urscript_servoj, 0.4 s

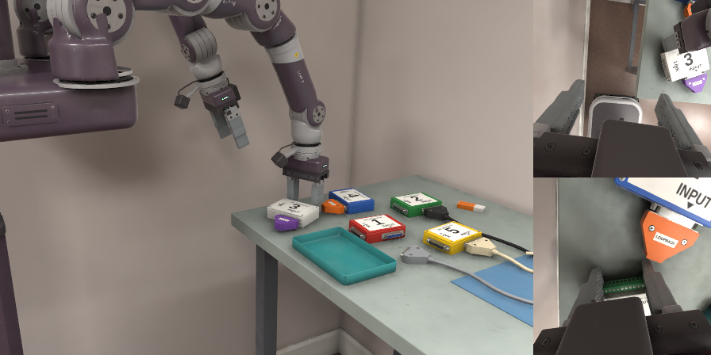R joints -10 76 13 62 1 28 -15, 531 -103 16, 1 1 -100, 41 -91 0, 51. L joints -29 3 76 77 -58 10 81, 414 30 167, 35 -3 -94, -7 -100 0, 94. Torso joints 831. Camera -143 -1059 471, 49 82 -31, 86 -51 1
servoj([-0.1793, 1.3276, 0.2218, 1.0907, 0.0109, 0.4890, -0.2535]) # right
rq_move(115) # right
servoj([-0.5062, 0.0546, 1.3184, 1.3485, -1.0102, 0.1707, 1.4129]) # left
rq_move(0) # left
set_torso([0.831])

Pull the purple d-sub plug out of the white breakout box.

servoj([-0.1828, 1.1515, 0.2399, 1.2208, -0.0043, 0.5187, -0.2105]) # right
rq_move(152) # right
servoj([-0.7043, 0.1040, 1.4127, 1.1567, -1.0631, 0.2862, 1.6849]) # left
rq_move(60) # left
